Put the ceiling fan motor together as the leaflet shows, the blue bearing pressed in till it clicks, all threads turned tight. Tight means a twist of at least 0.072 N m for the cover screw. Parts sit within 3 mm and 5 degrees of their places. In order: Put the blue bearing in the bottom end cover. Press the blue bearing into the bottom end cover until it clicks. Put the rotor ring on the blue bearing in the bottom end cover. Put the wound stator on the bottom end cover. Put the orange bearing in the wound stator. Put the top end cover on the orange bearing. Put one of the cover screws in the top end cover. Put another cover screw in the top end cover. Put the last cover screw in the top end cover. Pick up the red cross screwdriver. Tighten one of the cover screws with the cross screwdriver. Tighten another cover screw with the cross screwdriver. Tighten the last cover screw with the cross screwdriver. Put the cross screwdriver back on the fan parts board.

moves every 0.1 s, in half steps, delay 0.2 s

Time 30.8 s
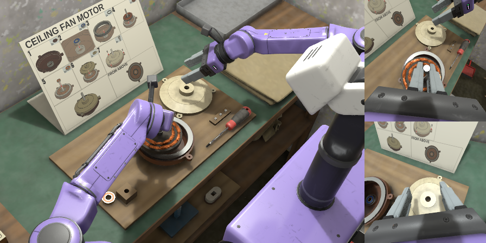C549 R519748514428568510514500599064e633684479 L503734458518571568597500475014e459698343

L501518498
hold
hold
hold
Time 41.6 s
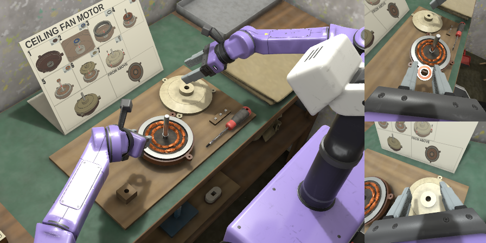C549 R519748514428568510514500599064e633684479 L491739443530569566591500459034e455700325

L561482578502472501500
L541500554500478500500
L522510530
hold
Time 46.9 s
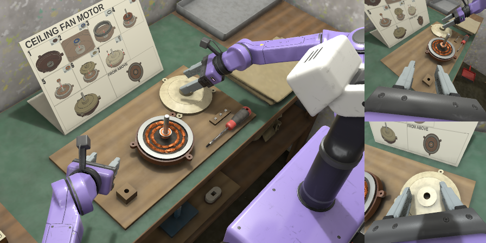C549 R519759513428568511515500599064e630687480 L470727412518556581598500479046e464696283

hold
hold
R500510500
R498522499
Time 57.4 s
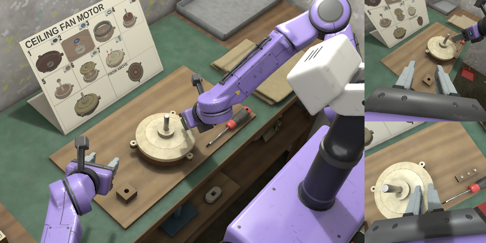C549 R523752467478586547586495551015e598660473 L470727412518555581598499478046e464696283

R576532564463478476500
R576532564463478474500
R571536557465480475500
R560540547467480476500
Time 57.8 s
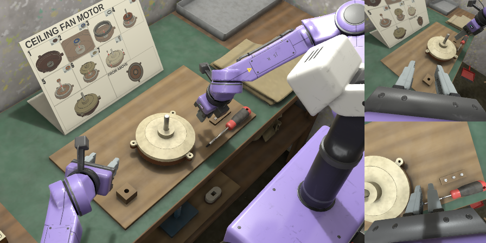C549 R535757478485595526578496562015e617667477 L470727412518555581598499478046e464696283

R541546530472482480500
R522546514478486486500
R510534502487492490500
R503518499
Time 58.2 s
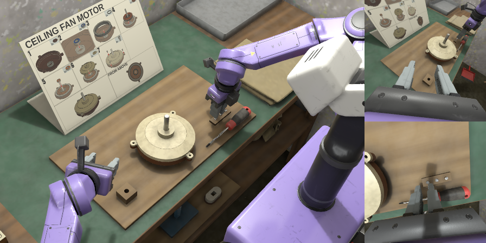C549 R545763486496600506570499571015e623672478 L470727412518555581598500478046e464696283

hold
hold
hold
hold
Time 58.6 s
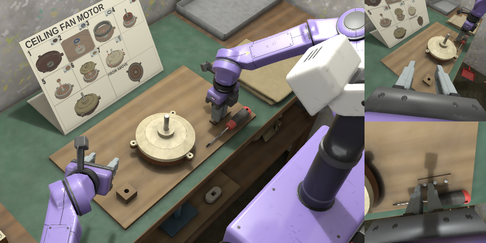C549 R546767486500600500568500574015e620673479 L469727412518555581598499478046e464696283

R500508500
R500516500
R500522500
R500522500
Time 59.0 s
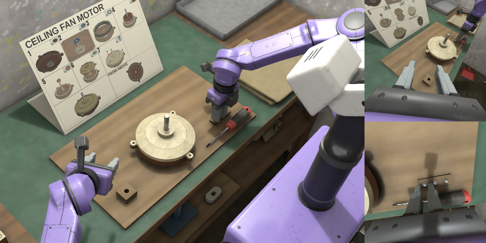C549 R546768486500600500568500574015e620673479 L469727412518555581598499478046e464696283

R500516500
hold
hold
hold
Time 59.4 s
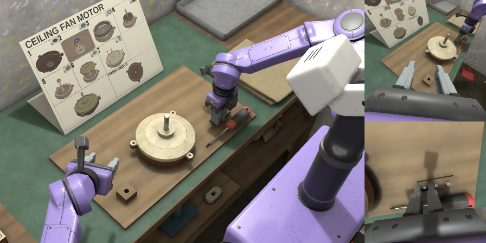C549 R546771486500600500568500574015e619674480 L469727412518555581598499478046e464696283

R500500500499500502491
hold
hold
hold
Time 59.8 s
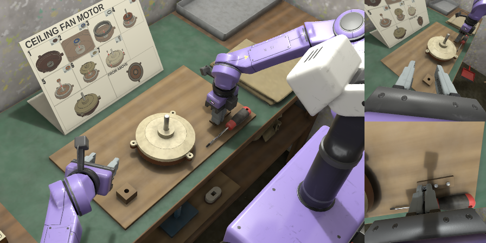C549 R546771486500600500568500574008e618674480 L469727412518555581598499478046e464696283

R500492500
R499478497
R494464489
R488460474
R476460452
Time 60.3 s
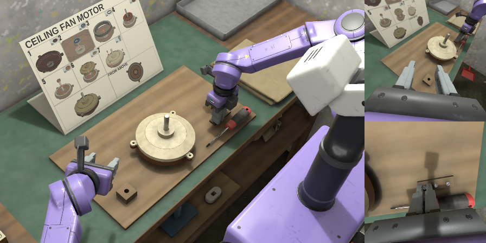C549 R546771486499600500568501574008e619674480 L469727412518555581598499478046e464696283

R463462428
R451464405
R444466391
R442466381
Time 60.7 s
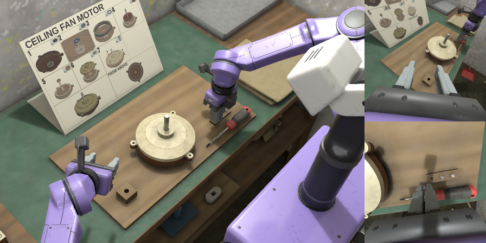C549 R543764480499600500568501574008e618671479 L470727412518555581598500478046e464696283

R441468378
R441468378
R441470383
R451484401
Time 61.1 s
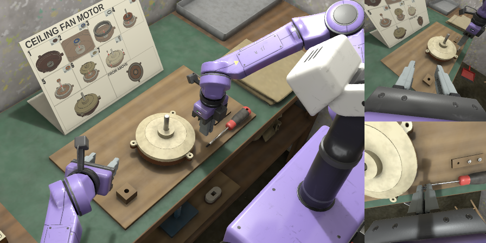C549 R534758462500600500568500574008e608666478 L469727412518555581598499478046e464696283

R466508430
R483522461
R492520483
hold
